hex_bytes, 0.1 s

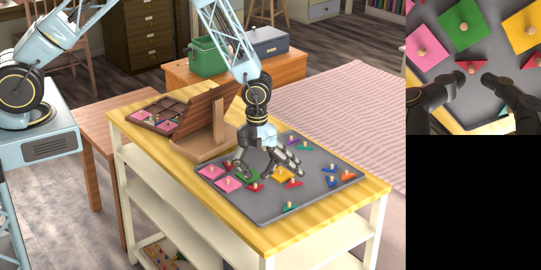R 125 917 1316, 1 100 0, 100 -1 1, 21, tips 0 -23 175, 30 126 156, 0 21 178, -30 126 156. Base. Camera 983, -2 51 86, 100 4 0

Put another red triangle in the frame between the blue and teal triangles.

800800800800800800DD9800800800800800800800800800800800800800800800
